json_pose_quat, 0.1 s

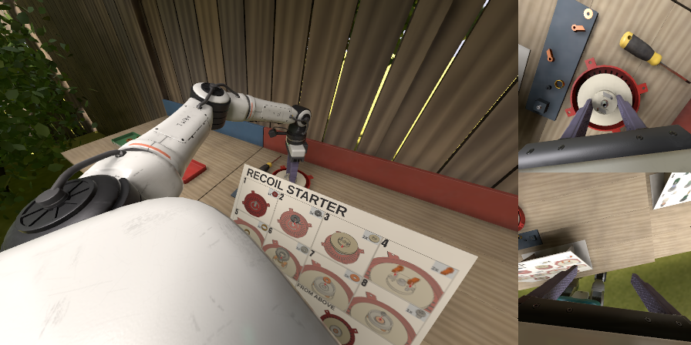R 418 -138 363, 0 0 -100, 0 -100 0, 128. L 549 438 44, -2 -3 -100, 57 82 -3, 57. Base. Head 54 39. Camera 120 69 518, 45 63 -63, 81 -59 0
{"right": {"position": [0.418, -0.138, 0.363], "rotation": [0.000, -1.000, 0.000, 0.000], "gripper": 0.128}, "left": {"position": [0.549, 0.438, 0.044], "rotation": [0.004, -0.296, -0.955, 0.014], "gripper": 0.057}, "base": [0.000, 0.000, 0.000], "head": [0.944, 0.685]}

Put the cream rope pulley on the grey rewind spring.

{"right": {"position": [0.418, -0.138, 0.364]}, "left": {"gripper": 0.072}}
